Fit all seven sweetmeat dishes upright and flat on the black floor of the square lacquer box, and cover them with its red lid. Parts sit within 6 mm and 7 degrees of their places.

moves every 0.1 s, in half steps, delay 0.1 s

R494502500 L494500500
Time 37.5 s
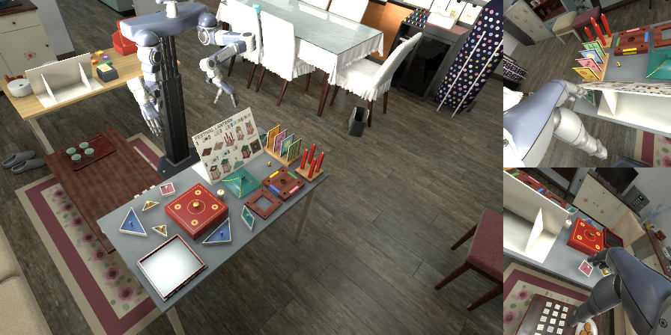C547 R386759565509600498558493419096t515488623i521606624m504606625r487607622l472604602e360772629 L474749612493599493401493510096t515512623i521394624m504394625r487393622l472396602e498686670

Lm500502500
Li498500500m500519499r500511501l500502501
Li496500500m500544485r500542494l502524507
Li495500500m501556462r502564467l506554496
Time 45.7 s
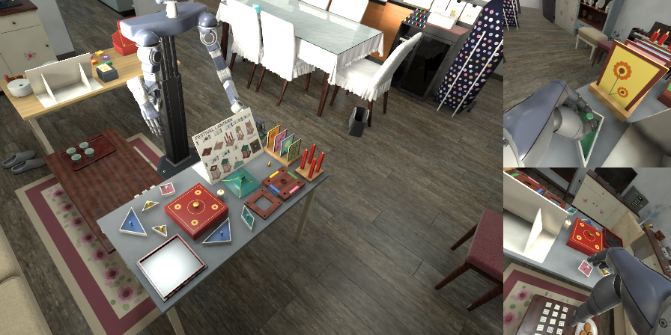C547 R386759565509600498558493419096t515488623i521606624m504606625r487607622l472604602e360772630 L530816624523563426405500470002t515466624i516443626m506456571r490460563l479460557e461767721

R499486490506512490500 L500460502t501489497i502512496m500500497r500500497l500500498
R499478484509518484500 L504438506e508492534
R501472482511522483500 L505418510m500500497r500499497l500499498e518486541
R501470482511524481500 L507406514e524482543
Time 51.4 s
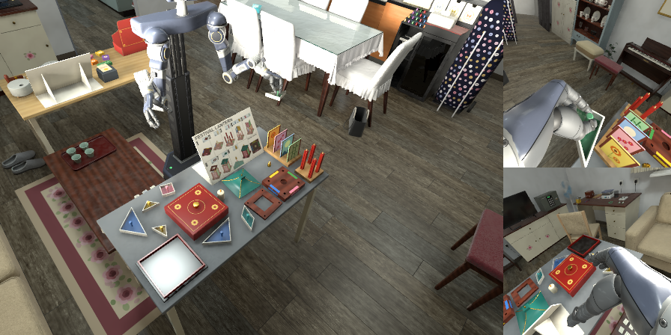C547 R401733551572564474466500406096t515488623i521606624m504606625r487607622l472604602e370769629 L552749648520563425403500474002t516466624i516443626m507455563r490457556l478458551e475768722

B510553476
B511557475
B512560474
B513563472
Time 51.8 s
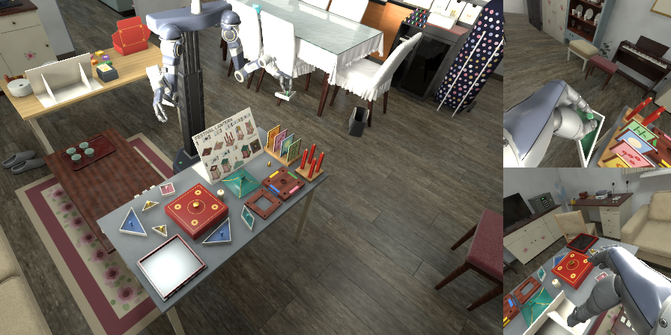C547 R411733565570564468458500409096t515488623i521606624m504606625r487607622l472604602e385769644 L569749650514563423402500482002t516466624i516443626m507455563r490457556l478458551e496768730

B513565471
B513565470
B514565470
L529510519 B514567470
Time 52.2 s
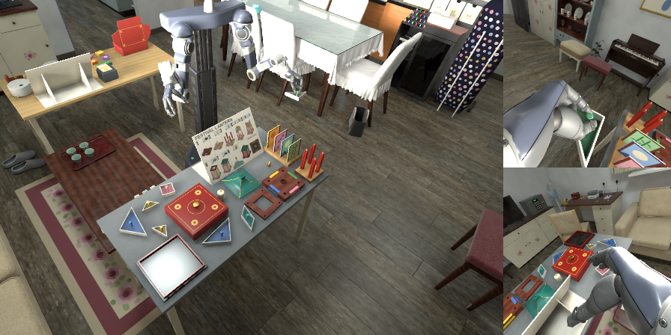C547 R419735578567564463450502413096t515488623i521606624m504606625r487607622l472604602e405769660 L584748648508563423400501491002t516466624i516443626m507455563r490457556l478458551e523768737

B513567471
B512565472
B512562473
B511558473
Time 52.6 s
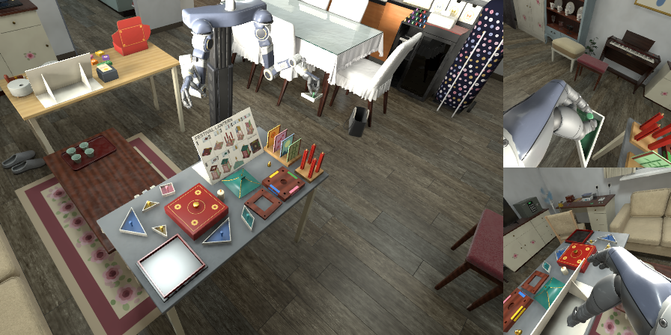C547 R439733595563564456443500418096t515488623i521606624m504606625r487607622l472604602e427769676 L610749651500563422400499500002t516466624i516443626m507455563r490457556l478458551e551768742

B511555475
Lt500489497 B511551477
B510547479
B508542481
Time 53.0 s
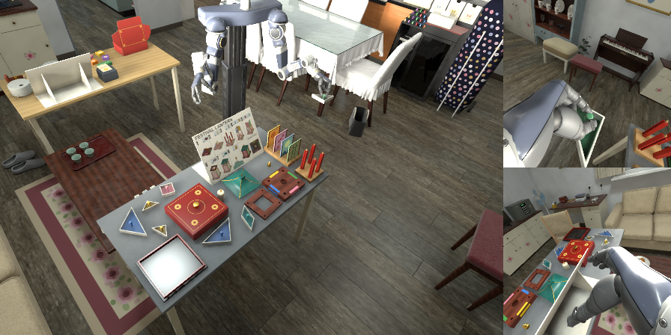C547 R451734604560564452437501422096t515488623i521606624m504606625r487607622l472604602e446769687 L625749647494563423400500508002t516466624i516443626m507455563r490457556l478458551e575768743

L494496502 B506537484
B505531487
B504524489
B504518492
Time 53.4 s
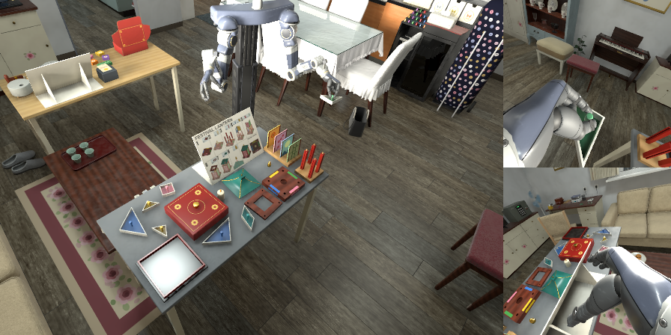C547 R461733612557564449433500426096t515488623i521606624m504606625r487607622l472604602e460769694 L637749645490563423401500513002t515466624i516443626m507455563r490457556l478458551e592768744

B502511495
B501505497
B501503498
B502505496
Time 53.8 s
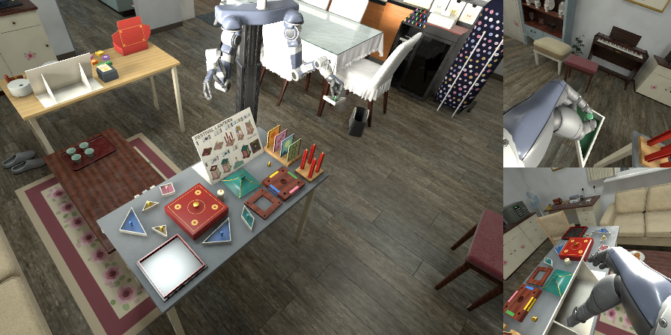C547 R464734613556565448432500427096t515488623i521606624m504606625r487607622l472604602e464769696 L640749643488563423401500515002t515466624i516443626m507455563r490457556l478458551e597768743

B504509493
B506514490
B508519487
B510523484
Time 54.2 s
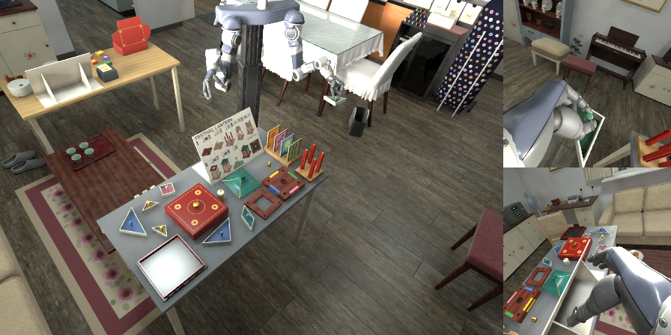C547 R464734614555564447430501428096t515488623i521606624m504606625r487607622l472604602e467769697 L641749641487563423401500516002t515466624i516443626m507455563r490457556l478458551e601768742

Lt502489497 B511527482
B513531479
B515534476
B516537473
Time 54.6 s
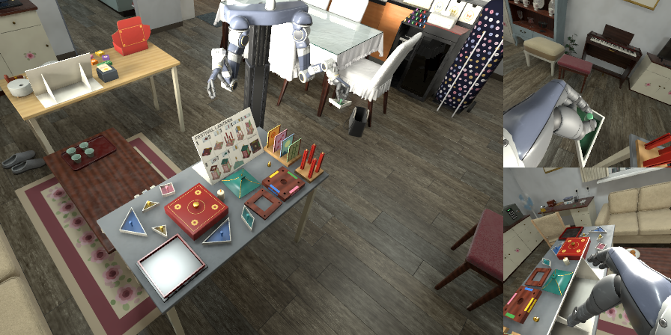C547 R470734617552564444426501432096t515488623i521606624m504606625r487607622l472604602e477769700 L648749634483563424402500522002t515466624i516443626m507455563r490457556l478458551e613768737

B517541470
B519545468
B521548466
B523550464
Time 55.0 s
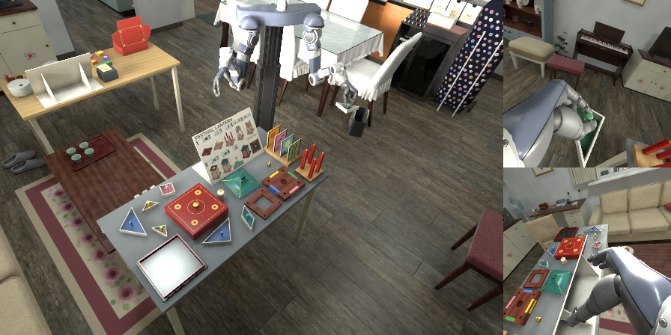C547 R477734621547564439421501439096t515488623i521606624m504606625r487607622l472604602e492769703 L657749622476563426405500531002t515466624i516443626m507455563r490457556l478458551e631768727

B524553462
B525556460
B526558458
B527560457
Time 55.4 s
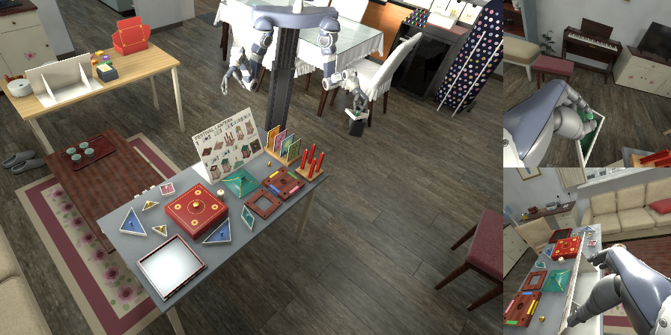C547 R488734625540564434414501449096t515488623i521606624m504606625r487607622l472604602e513769704 L667749605468563429409500541002t515466624i516443626m507455563r490457556l478458551e653768713

B528562456
B529563454
B530565453
B530566453
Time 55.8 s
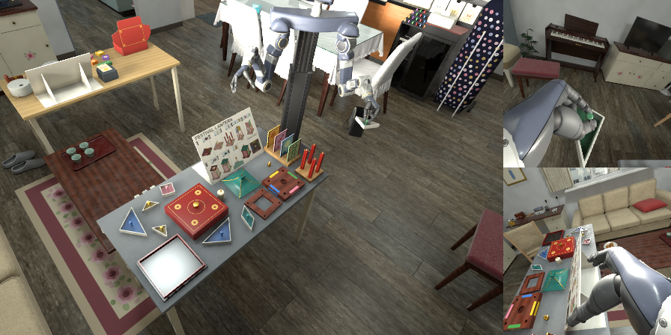C547 R502734628530564430408500461096t515488623i521606624m504606625r487607622l472604602e536769703 L676749584459563434415500553002t515466624i516443626m507455563r490457556l478458551e677768693

B530567452
B531567452
B531568451
B531568451
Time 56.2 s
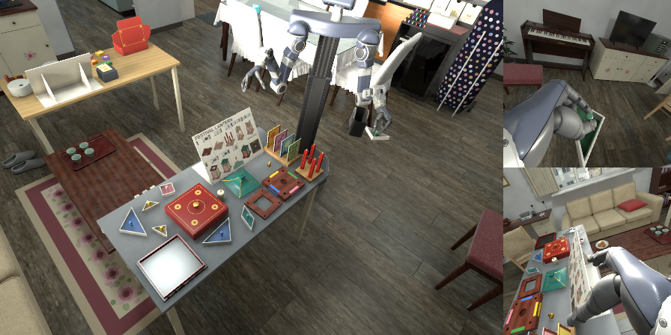C547 R517734629520564426403500475096t515488623i521606624m504606625r487607622l472604602e562769699 L682749560449563441424500565002t515466624i516443626m507455563r490457556l478458551e699768667

B531567451
B531567452
B530567452
B530566453
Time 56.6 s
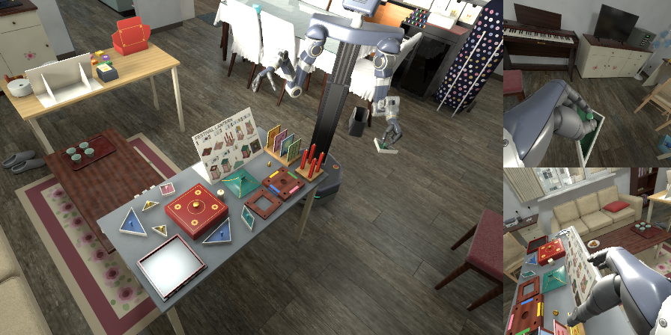C547 R532734628508564424401500490096t515488623i521606624m504606625r487607622l472604602e586769690 L685749535441563449435500576002t515466624i516443626m507455563r490457556l478458551e718768639

B529564454
B529562455
B528561456
B527559457
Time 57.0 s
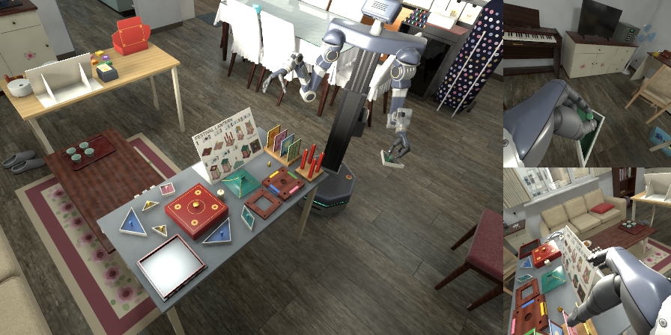C547 R546733625497564424400500504096t515488623i521606624m504606625r487607622l472604602e609769679 L684749511434563458446500584002t515466624i516443626m507455563r490457556l478458551e731768609

B525557459
B524555461
B523552463
Lt503489496i502511496 B522549465
